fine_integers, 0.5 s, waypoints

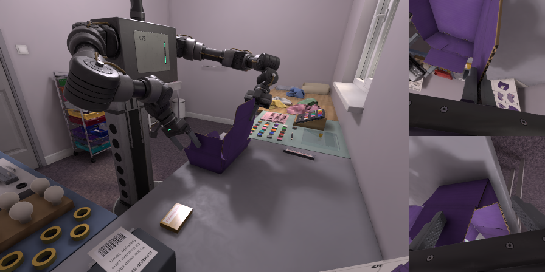R 418 -136 845, 47 31 -83, -88 20 -42, 109. L 603 58 949, -8 -70 -71, 99 -1 -10, 2. Base. Camera 834 -732 1197, -46 80 -39, 86 51 2
41823,-13597,84489,-16795,19186,-1021,10910,60314,5824,94922,17653,18194,-8326,241,0,0,0

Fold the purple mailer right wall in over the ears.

44508,-12827,84502,-14936,19537,-3515,7765,57514,5861,94896,17687,17523,-7425,0,-3,0,-3
